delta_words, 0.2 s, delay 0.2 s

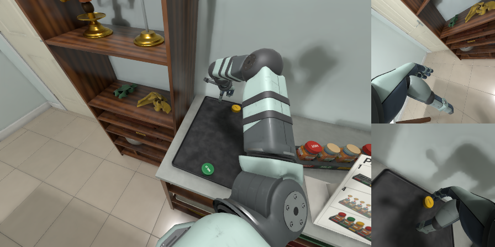R 219 509 637, 0 100 -1, 72 1 69, 69, tips 13 -2 104, 20 80 106, 5 80 105, -8 34 55. L -382 320 33, 0 100 0, 62 0 -78, 81, tips 13 10 103, 18 -89 104, 3 -89 105, -11 -90 102. Base. Head -39 49. Camera 641, 0 75 66, 100 0 0

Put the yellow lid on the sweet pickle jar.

R right 78 down 36 away 26 ccw 13 tipleft 1 close 1t500500500i500500500m500500500r500500500 L right 0 B500500500 E500500
